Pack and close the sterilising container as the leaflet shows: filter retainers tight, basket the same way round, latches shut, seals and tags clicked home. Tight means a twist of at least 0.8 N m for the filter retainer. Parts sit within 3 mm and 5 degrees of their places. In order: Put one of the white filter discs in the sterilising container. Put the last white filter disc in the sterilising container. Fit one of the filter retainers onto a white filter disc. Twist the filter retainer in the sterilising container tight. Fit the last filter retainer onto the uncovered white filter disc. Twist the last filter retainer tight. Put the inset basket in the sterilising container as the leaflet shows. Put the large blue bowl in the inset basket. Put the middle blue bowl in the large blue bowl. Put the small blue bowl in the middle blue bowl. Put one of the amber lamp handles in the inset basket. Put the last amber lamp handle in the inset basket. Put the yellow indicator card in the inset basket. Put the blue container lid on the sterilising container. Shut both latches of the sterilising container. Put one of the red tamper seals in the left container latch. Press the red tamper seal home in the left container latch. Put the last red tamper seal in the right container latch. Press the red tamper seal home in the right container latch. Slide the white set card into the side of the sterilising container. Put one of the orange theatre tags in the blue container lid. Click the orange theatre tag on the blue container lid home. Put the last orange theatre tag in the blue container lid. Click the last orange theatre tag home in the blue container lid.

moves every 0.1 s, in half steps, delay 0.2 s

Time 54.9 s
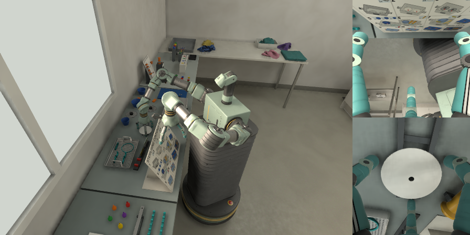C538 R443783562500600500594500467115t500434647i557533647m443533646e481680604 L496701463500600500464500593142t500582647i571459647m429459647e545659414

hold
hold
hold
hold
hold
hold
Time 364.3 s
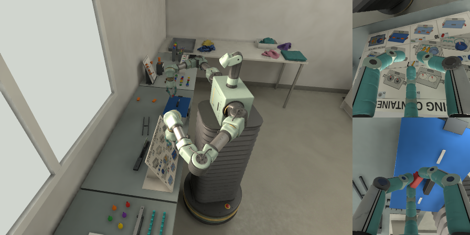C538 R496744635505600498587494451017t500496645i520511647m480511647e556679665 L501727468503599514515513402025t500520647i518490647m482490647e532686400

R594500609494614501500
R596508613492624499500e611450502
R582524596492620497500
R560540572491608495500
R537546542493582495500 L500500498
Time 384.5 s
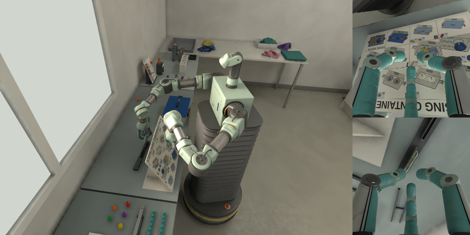C538 R447764521500600500402500520022t500481646i516509646m484509646e488688577 L501727467503599514515514402025t500520647i518490647m482490647e532686399

R504536502
R504522502
hold
hold
hold
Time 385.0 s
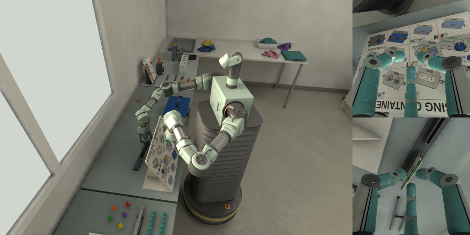C538 R448772521500600500402500520022t500481646i516509646m484509646e489694576 L501727467503599514515514402025t500520647i518490647m482490647e532686399

R502498504
hold
hold
R501498506
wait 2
R502496504
hold
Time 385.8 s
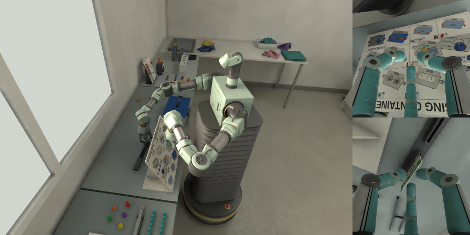C538 R448772522500600500402500520022t500481646i516509646m484509646e489694576 L501727467503599514515514402025t500520647i518490647m482490647e532686399

hold
Rt500505500i496498500m504498500
hold
Rt500505500m504498500
Rt500505500i496498500m504498500
Rt500505500i496498500m504498500
Rt500505500i496498500m504497500
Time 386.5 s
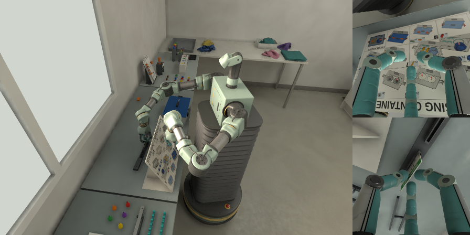C538 R448772522500600500402500520013t500486646i513507646m487507646e489694576 L501727467503599514515514402025t500520647i518490647m482490647e532686399

Rt500505500i496498500m504497500
Rt500500499i496498500m504497500
Rt500499500i500499500m505497500
Rt500502499i499499499m502498499
Rt500508497i495496496m505497496
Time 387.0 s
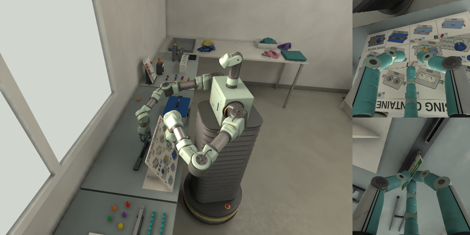C538 R448772522500600500402500520004t500490647i508505647m492505647e489694576 L501727467503599514515514402025t500520647i518490647m482490647e532686399

Rt500512494i489493493m509494493
Rt500513493i487492491m512492491
Rt500512494i488492492m511491492
R504492502i489492493
R504478502t500511495
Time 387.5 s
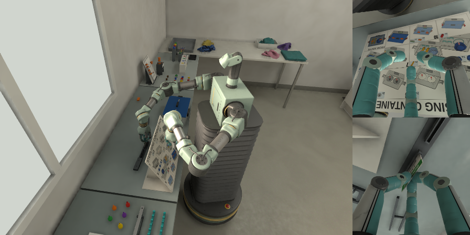C538 R448772522500600500402500520000t500492646i506505645m494505646e489694576 L501727467503599514515514402025t500520647i518490647m482490647e532686399

R502458504
R502436504
R503416510
R511398527
R519386548
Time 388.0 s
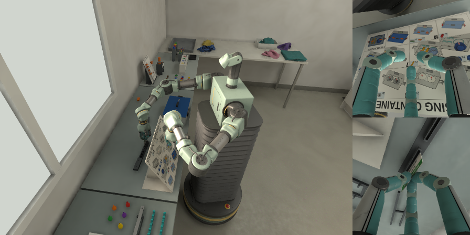C538 R448765522500600500402500520000t500492647i506505645m494505646e488690578 L501727467503599514515514402025t500520647i518490647m482490647e532686399

R527382570
R535384583500502500500t500511494i490491494m510490493e514434595
R542390590502506502500
R549404587507518505500
R564430576513540513500
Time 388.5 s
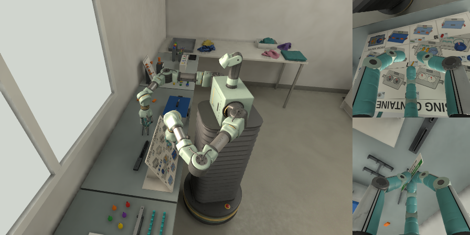C538 R452741534499600500402499520000t500492647i506505646m494504646e488674592 L501727467503599514515514402025t500520647i518490647m482490647e532686399

R579458564520562522500
R590482555523578532500
R599496544522582536500
R612510529518570534500e497500494
R622520511513552527500e488516479
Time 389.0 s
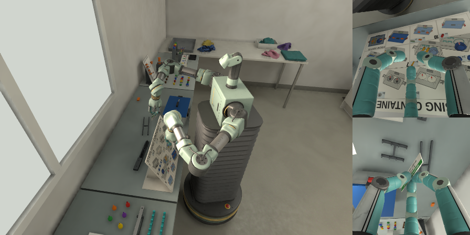C538 R467729550487598515418481554000t500492647i506504646m494504646e493664608 L501727467503599514515514402025t500520647i518490647m482490647e532686399

R626530495506530515500m510490492
R617532484i491490492
R593528482
R565520487
R536510494
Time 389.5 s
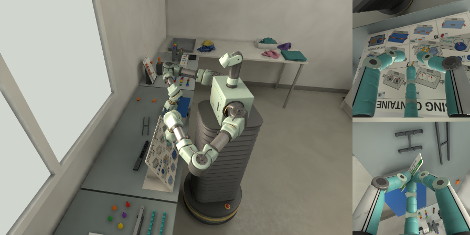C538 R492735551478594526441466573000t500492647i506504646m494504646e492667604 L501727467503599514515514402025t500520647i518490647m482490647e532686399

Rt500512493i491491494m509490493
hold
hold
hold
hold
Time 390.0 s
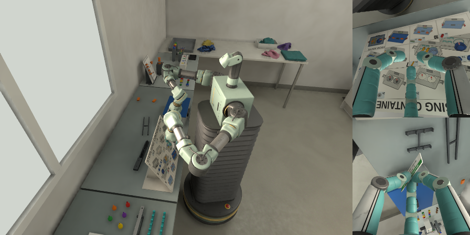C538 R498737549479594526441466573000t500492647i506504646m494504646e490670600 L501727467503599514515514402025t500520647i518490647m482490647e532686399

hold
R502496498
hold
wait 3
B498498501
B495493505
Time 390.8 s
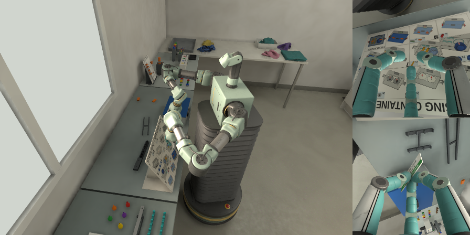C538 R498737549479594526441466573000t500491647i506504646m494504646e490670599 L501727467503599514515514402025t500520647i518490647m482490647e532686399

Rt500513493i492491493m508490493 B490487511
B485481517
B480475522
B476470526
B472465530
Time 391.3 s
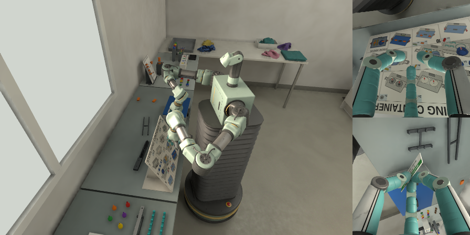C538 R500737551478594526439466572000t500492647i506504646m494504646e491670602 L505728469502599514518514403025t500520647i518490647m482490647e539686403

Ri493491495m507490494 B469460534
B466455538
B463451542
B461448544
B460446546
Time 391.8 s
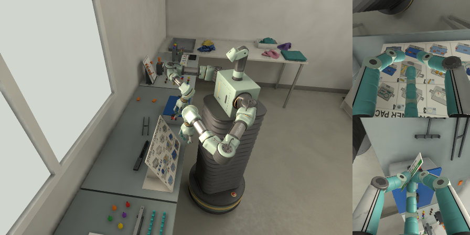C538 R511737562475594523431466564000t500492647i507504646m494504646e495670611 L526727481500599515529514405025t500520647i518490647m482490647e566686419

B459445547
B457444549
B457443549
B457443548
B458444547
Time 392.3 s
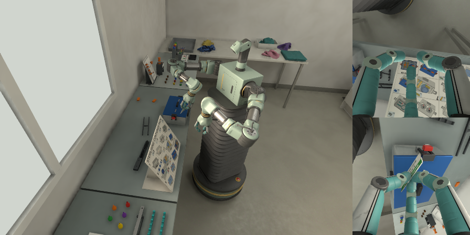C538 R523737579472594518421466551000t500492647i506504646m494504646e499670624 L551727503498599514545514412025t500520647i518490647m482490647e603686448

B459446546
B461448544
B463451542
B466455539
B469459535
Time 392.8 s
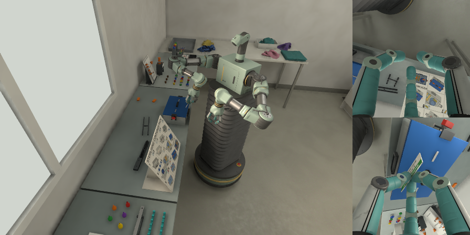C538 R532737599469594513413466536000t500492647i506504646m494504646e500670639 L573727529495599514560514421025t500520647i518490647m482490647e633686484

B473464531
B476469527
B480475522
B485481517
B489487511
